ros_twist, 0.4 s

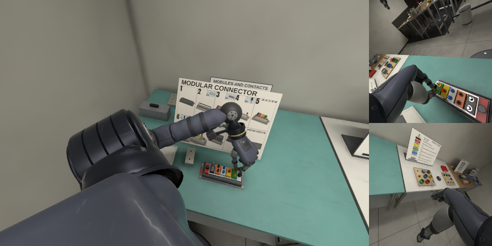R 408 -364 337, 0 0 -100, 100 0 0, 96, tips 15 -12 123, 21 106 124, 4 106 125, -13 107 122, -28 104 102. L 404 190 86, -2 -4 -100, -8 100 -4, 0, tips 17 -39 124, 17 -54 125, 6 -46 63, -10 -43 56, -22 -41 51. Base. Head 59 49. Camera 91 67 647, 34 56 -75, 85 -52 0

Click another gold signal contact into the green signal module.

right_twist: {linear: {x: 0.000, y: 0.000, z: 0.000}, angular: {x: 0.00, y: 0.00, z: 0.00}}
right_gripper: {position: 0.096}
right_thumb: {thumb_x: 0.000, thumb_y: 0.000, thumb_z: 0.000}
right_index: {index_x: 0.000, index_y: 0.000, index_z: 0.000}
right_middle: {middle_x: 0.000, middle_y: 0.000, middle_z: 0.000}
right_ring: {ring_x: 0.000, ring_y: 0.000, ring_z: 0.000}
right_little: {little_x: 0.000, little_y: 0.000, little_z: 0.000}
left_twist: {linear: {x: -0.002, y: 0.001, z: -0.013}, angular: {x: 0.00, y: 0.00, z: 0.00}}
left_gripper: {position: 0.000}
left_thumb: {thumb_x: 0.000, thumb_y: 0.000, thumb_z: 0.000}
left_index: {index_x: 0.000, index_y: 0.000, index_z: 0.000}
left_middle: {middle_x: 0.000, middle_y: 0.000, middle_z: 0.000}
left_ring: {ring_x: 0.000, ring_y: 0.000, ring_z: 0.000}
left_little: {little_x: 0.000, little_y: 0.000, little_z: 0.000}
cmd_vel: {linear: {x: 0.000, y: 0.000}, angular: {z: 0.000}}
head: {pan: 0.00, tilt: 0.00}
